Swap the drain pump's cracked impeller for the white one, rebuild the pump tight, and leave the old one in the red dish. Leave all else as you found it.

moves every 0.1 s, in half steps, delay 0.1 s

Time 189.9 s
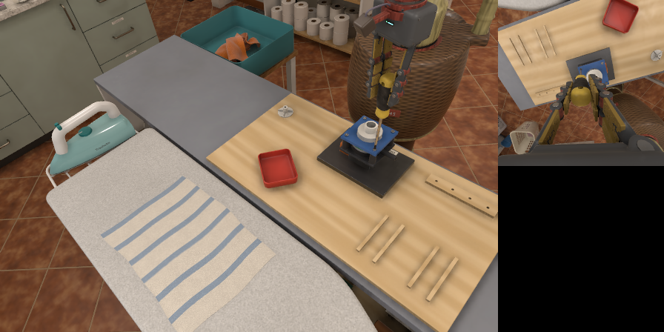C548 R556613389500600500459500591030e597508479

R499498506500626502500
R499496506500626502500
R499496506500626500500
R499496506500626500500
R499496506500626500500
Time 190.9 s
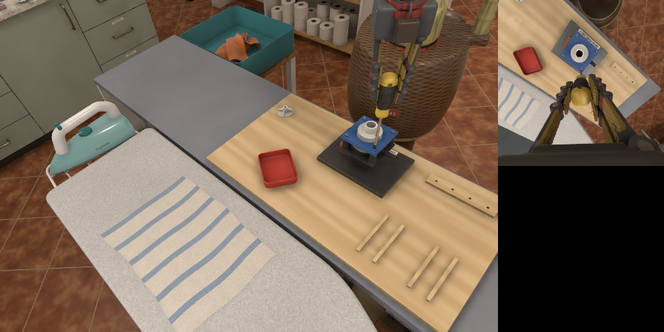C548 R556613390499600500598501482030e598507480

R503496503500626500500
R500496502500626500500
R500496500500626500500
R500498500500626500500
R502498500500626500500
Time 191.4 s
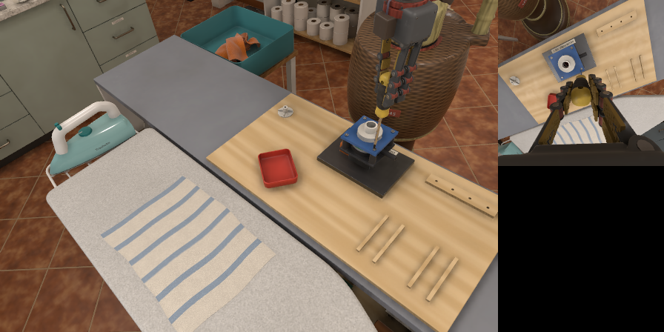C548 R557613390500600500539500408030e598507480

R500496500500626500500
R500496500500626500500
R498496500500618500500
R499502502500578500500
R499506502
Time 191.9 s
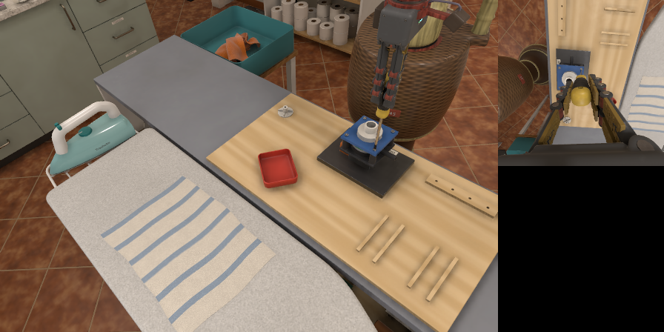C548 R557613389500600500432500427030e598508479

hold
hold
R499502504500452500500
R499502506500402500500
R500502508500374500500
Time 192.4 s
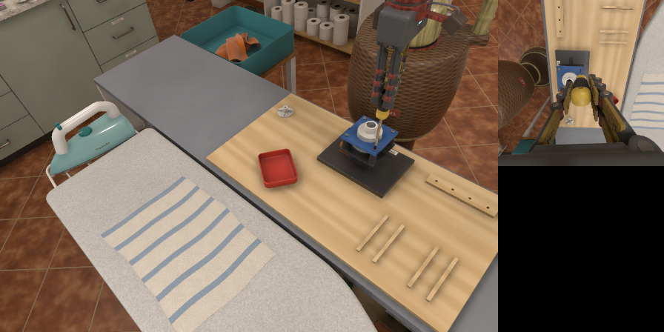C548 R557614389500600500442500419030e598508479

R500502508500372500500
R498502507500372500500
R498502507500372500500
R495502505500372500500
R495502505500372500500
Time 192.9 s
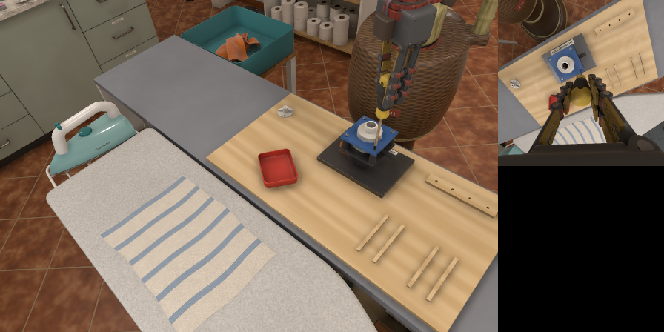C548 R557614390500600500545500411030e598508480

R495502505500372500500
R495502505500372500500
R497502503498372500500
R497502503498372500500
R496502501498372500500
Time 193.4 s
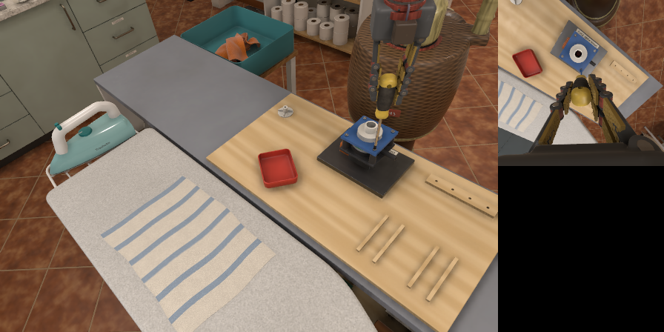C548 R556614390500600500600500499030e598508479

R496502501500372500500
R496502501498372500500
R498502500498372500500
R498502500498372500500
R500502500498372500500
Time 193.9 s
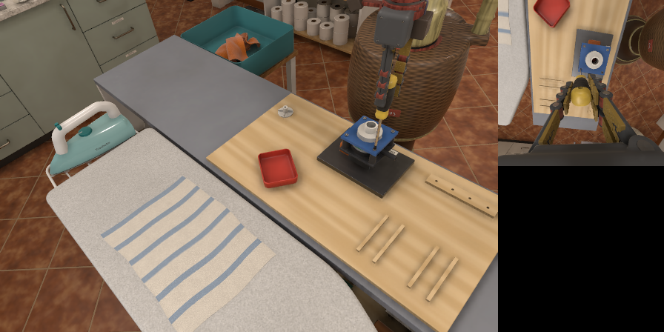C548 R555614390500600500548500588030e597508479

R500502500498372500500
R500502500498372500500
R500502500498370500500
R500500502498378500500
R500496502498420500500
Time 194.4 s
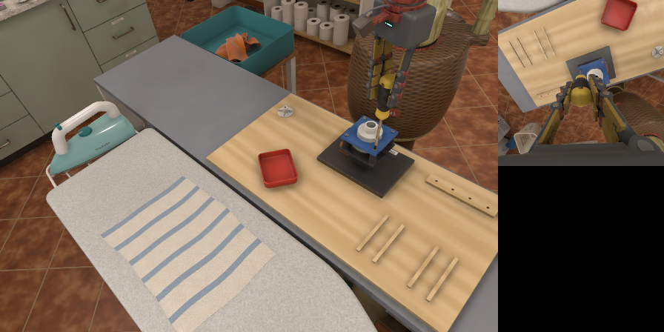C548 R556614389500600501444499583030e597508478

R501492504498474500500
R499490504500540500500
R497492505500592500500
R497494505500620500500
R497496505500626500500
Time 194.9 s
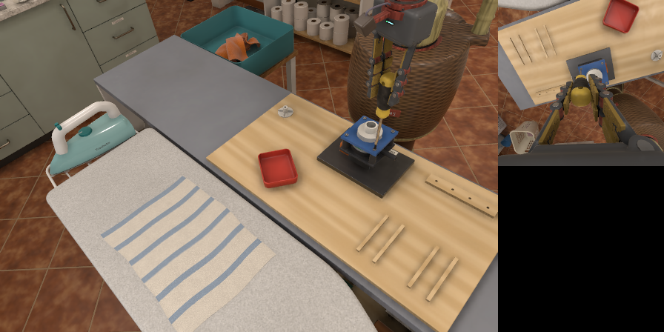C548 R556613389500600500459500591030e598508479

R498496507500626500500
R499498506500626500500
R499496506502626501500
R499496506502626501500
R501496506500626500500
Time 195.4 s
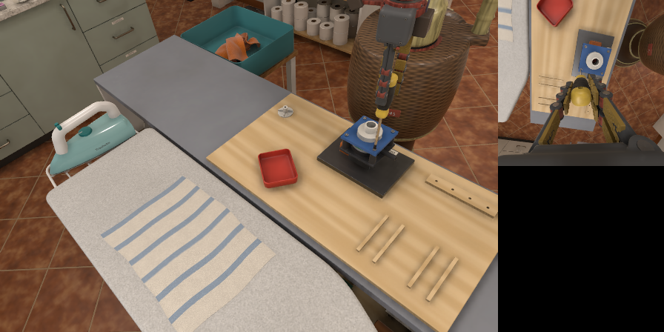C548 R555613390499600501562500579030e598508480

R501498506500626500500
R501496506500626500500
R501496504500626500500
R502496501500626500500
R503496503500626500500
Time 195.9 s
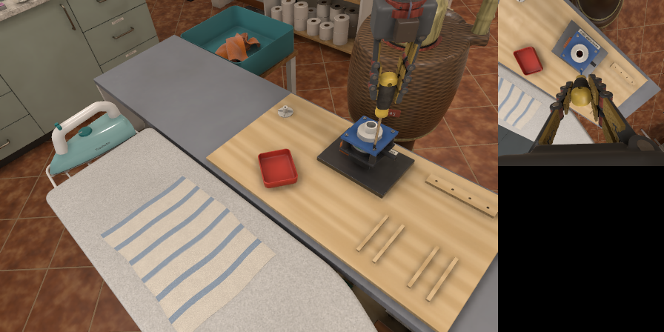C548 R556613390500600500598500481030e598508480

R503496503500626500500
R502496501500626500500
R502496501500626500500
R502498500500624500500
R500498500500624500500
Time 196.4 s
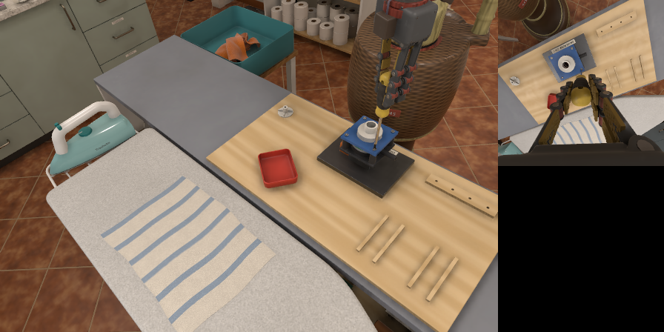C548 R557613390500600500539500408030e598508480

R500496500500626500500
R498496500500626500500
R498496500500618500500
R499502502500578500500
R499506502500534500500
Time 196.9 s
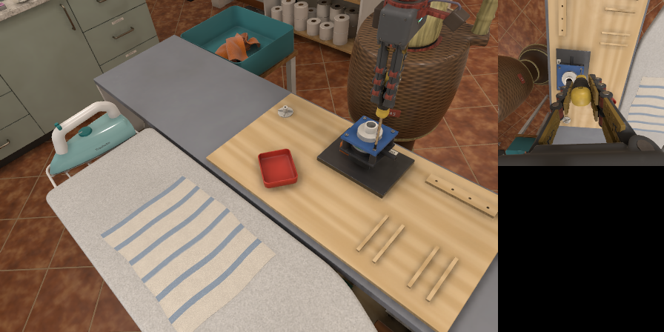C548 R557613389500600500432500427030e598508479

hold
hold
R501502504500450500500
R501502506500402500500
R501502506500374500500
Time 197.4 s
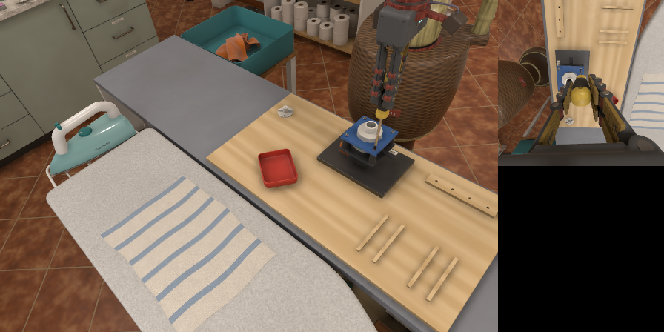C548 R557614389500600500434500425030e598508479

R499502506500372500500
R498502507500372500500
R496502507500372500500
R496502507500372500500
R495502505500372500500
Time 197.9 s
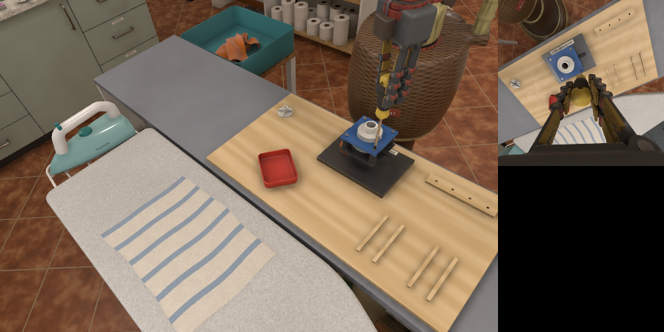C548 R557614390500600500535500406030e598508480

R495502505500372500500
R495502505500372500500
R497502505500372500500
R497502503500372500500
R497502503500370500500
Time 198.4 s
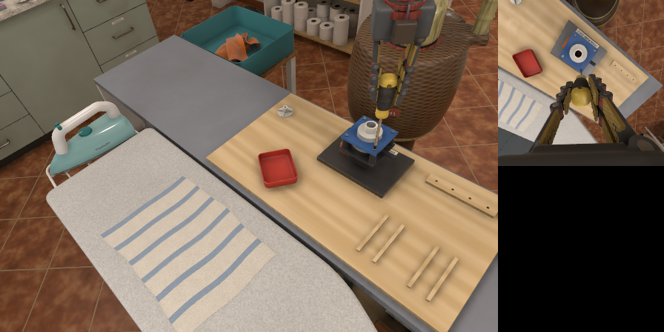C548 R556614390500600500600500498030e598508480

R496502501500370500500
R497502503498372500500
R498502500498372500500
R498502500498372500500
R498502500498372500500
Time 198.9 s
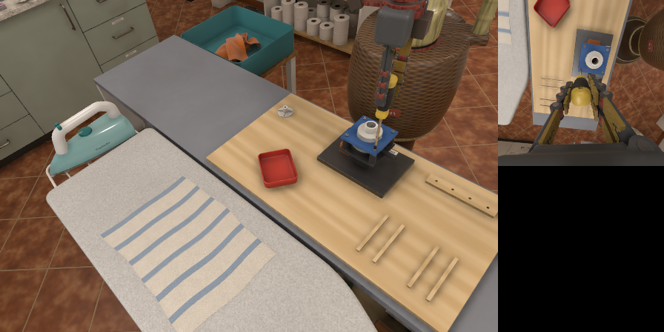C548 R556614390500600500547500588030e597509479

R500502500498372500500
R500502500498372500500
R502502500498372500500
R500500502498380500500
R500496502498420500500
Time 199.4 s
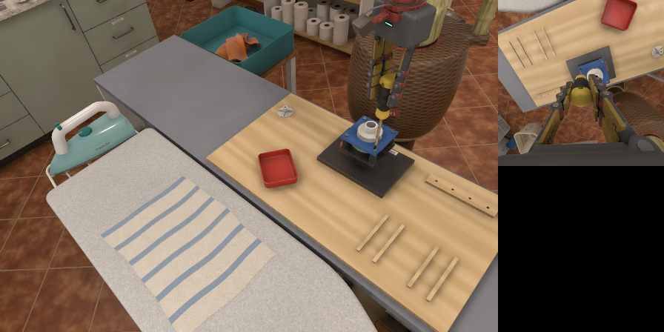C548 R556614389500600501444499583030e597509478

R499492504498472500500
R499490504500540500500
R497492505500592500500
R497494505500620500500
R497496505500624502500
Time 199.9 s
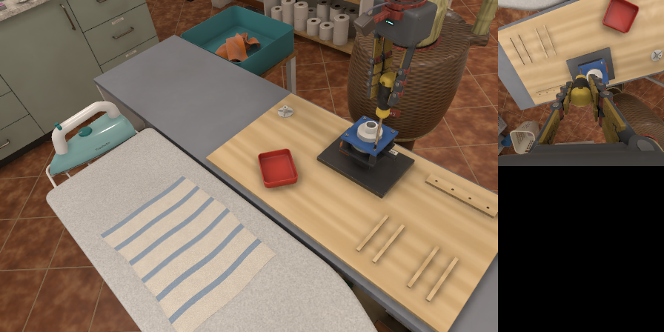C548 R556613389500600500459500591030e598509479

R499496506500626502500
R499496506500626500500
R499496506500626500500
R499496506500626500500
R501498506500626500500
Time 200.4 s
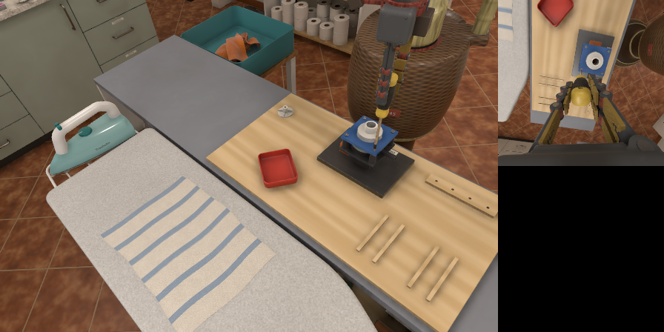C548 R555613390499600500562500579030e598508480

R501498506500626500500
R501498506502626500500
R501496504502626500500
R503496503500626500500
R503496503500626500500
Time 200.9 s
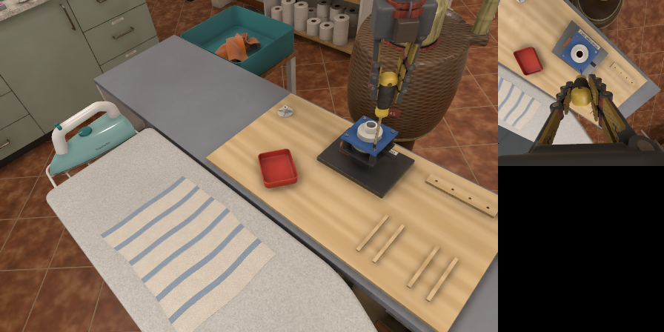C548 R556613390500600501598500482030e598508480

R503496503500626500500
R502496501500626500500
R502498500500626500500
R502498500500626500500
R500496500500626500500
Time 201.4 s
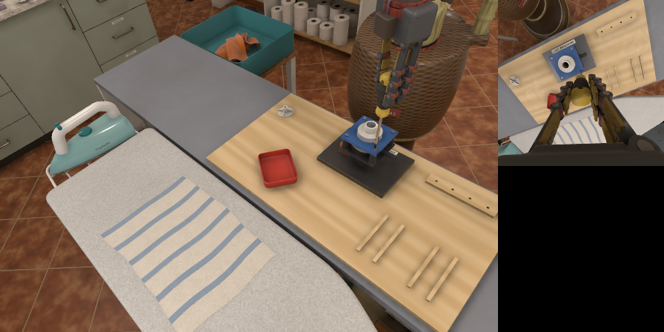C548 R557613390500600500529500404030e598508480

R500496500500626502500
R498496500500626502500
R498498500500618500500
R499502502500576500500
R499506502500532500500
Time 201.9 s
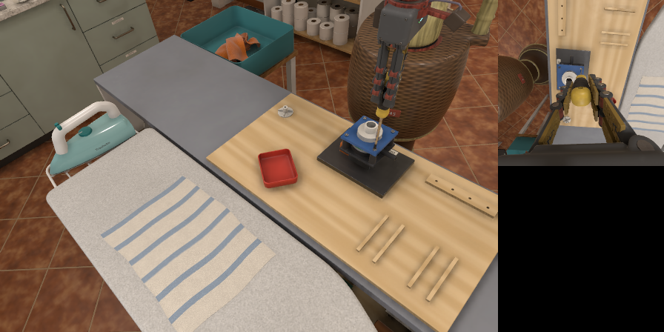C548 R557613389500600500432500427030e598509479

hold
hold
R501502506500450500500
R501502506500402500500
R499502506500376500500
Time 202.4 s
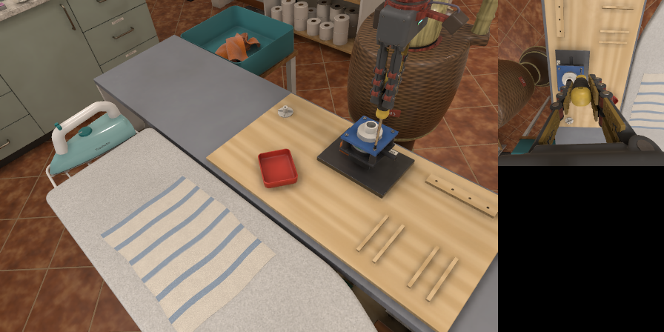C548 R557614389499600500443500418030e598509479

R498502507500374500500
R498502507500372498500
R498502507500370500500
R498502507500370500500
R498502507500372500500
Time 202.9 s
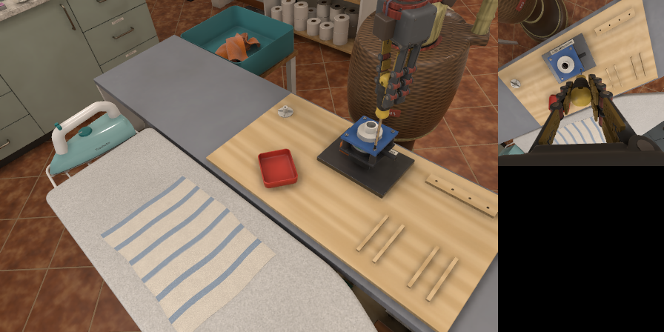C548 R557613390500600500545500411030e598509480

R495502505500372500500
R495502505500372500500
R495502503500372500500
R497502503500372500500
R497502503500372500500
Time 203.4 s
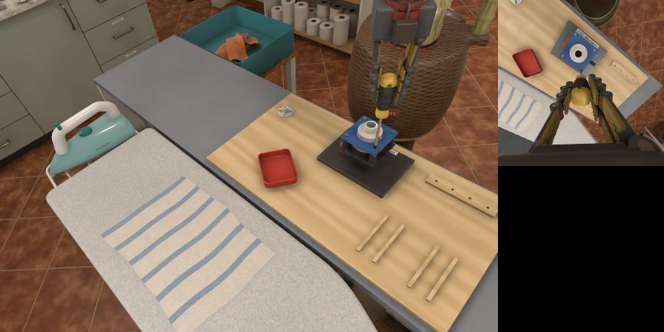C548 R556613390500600500600500499030e598509480

R497502503498372500500
R497502503498372500500
R498502500500372500500
R498502500500372500500
R498502500500370500500
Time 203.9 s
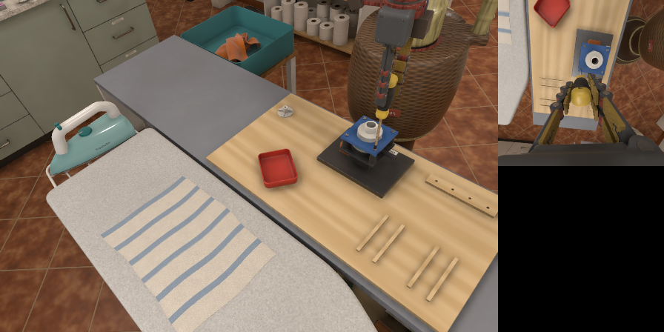C548 R556613389500600500547500588030e598509479

R500502500498370500500
R500502502498372500500
R500502502498372500500
R500500502498380500500
R500496502500420500500
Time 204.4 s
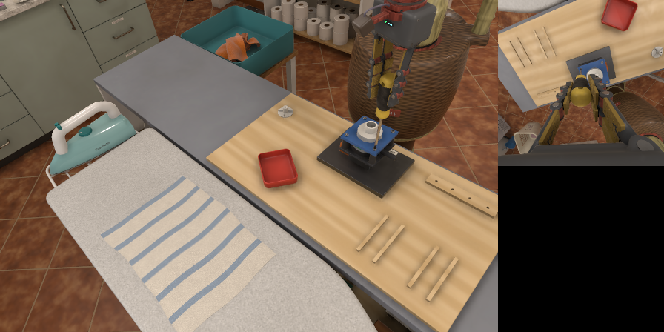C548 R556613389500600500443500582030e597509479

R500492502500474500500
R499490504500540500500
R497492505498592500500
R498494507500620500500
R498496507500626500500
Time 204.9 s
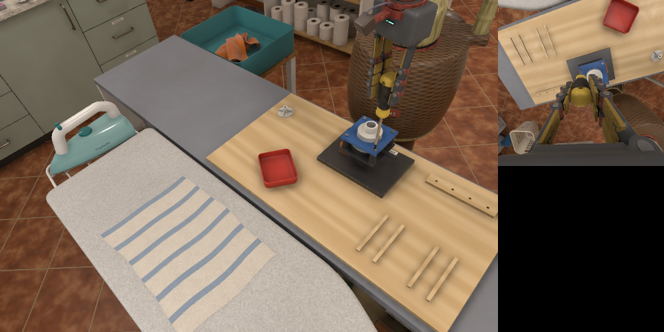C548 R556613389500600500458500591030e598509479

R497496505500626502500
R498498507500626502500
R499496506500624500500
R501496506500624500500
R501496506500626500500
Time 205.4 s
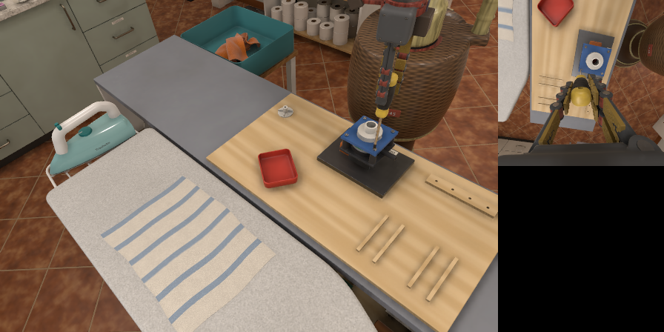C548 R556613390499600500561500579030e598509480

R501496506502626500500
R501496504500626500500
R501496504500626500500
R503498503500626500500
R503496503500626500500
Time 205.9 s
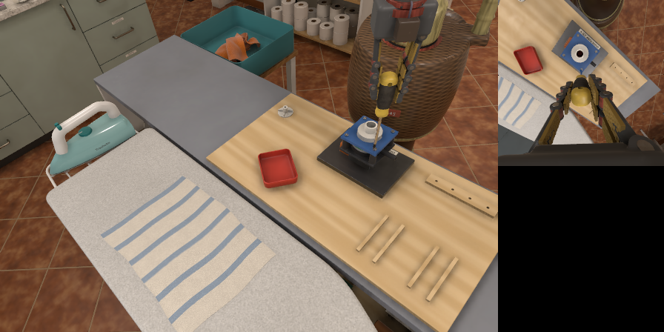C548 R556613390499600500598501482030e598509480

R502496501500626500500
R502496501500626500500
R502496501500626500500
R500496500500626500500
R500496500500626500500
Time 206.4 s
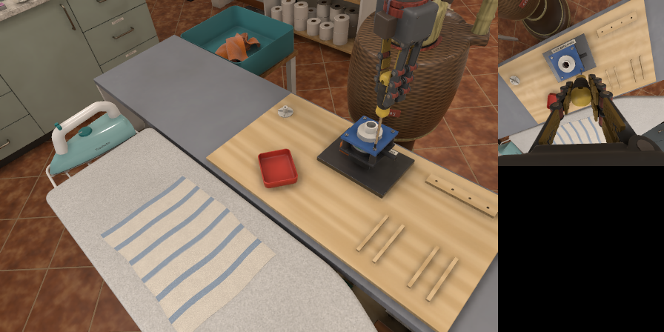C548 R557613390500600500530500405030e598509480

R500496500500626500500
R500496500500626502500
R498498500500618502500
R499502502500578500500
R499506502
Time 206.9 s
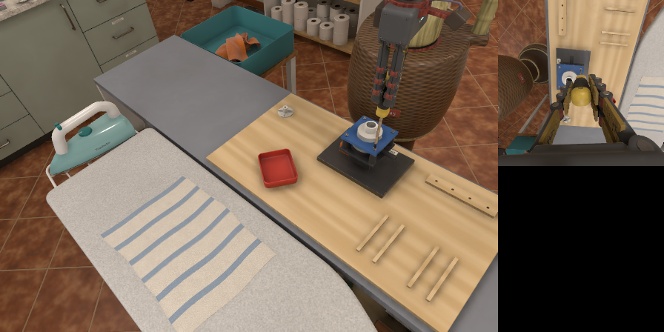C548 R557613389499600500438500421030e598509480

R499504504500506500500
hold
hold
hold
R499502504500450500500
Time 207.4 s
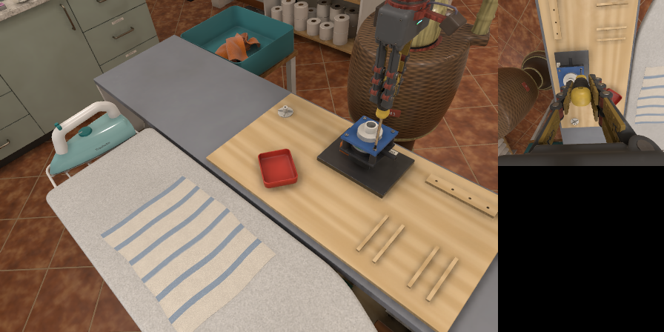C548 R557613389500600500427500431030e598509480

R499502506500402500500
R499502506500376500500
R499502506500374500500
R498502507500372500500
R498502507500372500500
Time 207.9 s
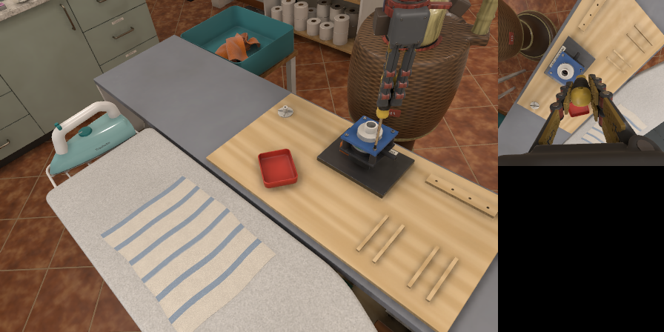C548 R557613390500600500503500400030e598509480

R498502507500372500500
R497502505500372500500
R495502505500370500500
R495502503500372500500
R495502503500372500500
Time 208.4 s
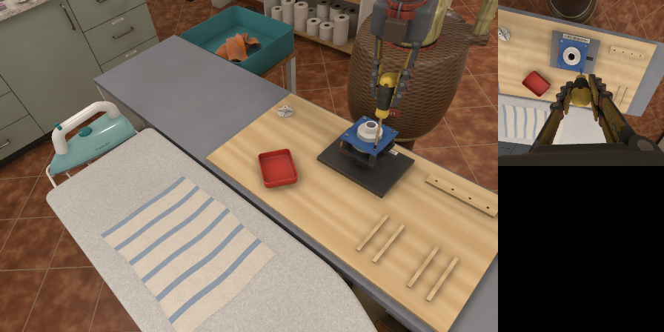C548 R556613390500600500590500457030e598509480

R497502503500372500500
R497502503498372500500
R497502503498372500500
R496502501498372500500
R498500500500372500500
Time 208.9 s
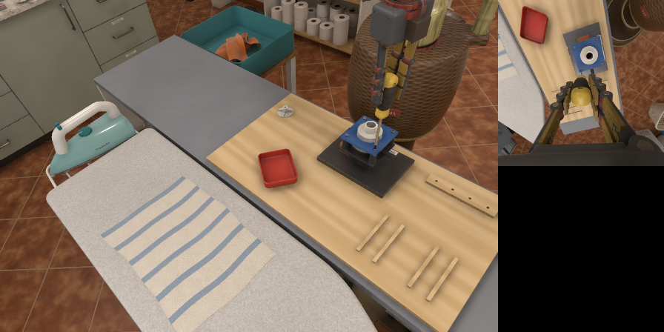C548 R556613390500600500580500560030e598509480

R498500500500372500500
R498502500498372500500
R500500502498372500500
R500500502498372500500
R500502502498372500500
